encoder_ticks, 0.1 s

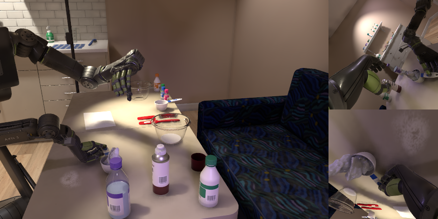R joints 47 0 -58 66 58 -56 149, 532 181 784, 24 95 -19, -4 -18 -98, 0, tips 15 41 124, 21 54 125, 3 54 126, -13 52 122, -28 52 109. L joints 39 41 -7 80 104 -75 -80, 569 274 976, 50 -44 -75, -8 84 -54, 50, tips 15 -14 124, 21 -79 125, 4 -79 125, -12 -80 122, -27 -81 109. Torso joints 371. Camera 1226 -417 1292, -53 76 -37, 82 57 0
2581,2050,1387,2797,2709,1411,3745,0,15,41,124,21,54,125,3,54,126,-13,52,122,-28,52,109,2488,2518,1972,2957,3235,1191,1138,50,15,-14,124,21,-79,125,4,-79,125,-12,-80,122,-27,-81,109,371

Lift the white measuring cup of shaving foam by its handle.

2584,2056,1389,2819,2702,1403,3754,0,17,63,115,20,44,121,4,47,122,-12,46,121,-28,51,109,2488,2518,1972,2957,3235,1191,1138,50,15,-14,124,21,-80,125,4,-79,125,-13,-80,122,-27,-81,109,371
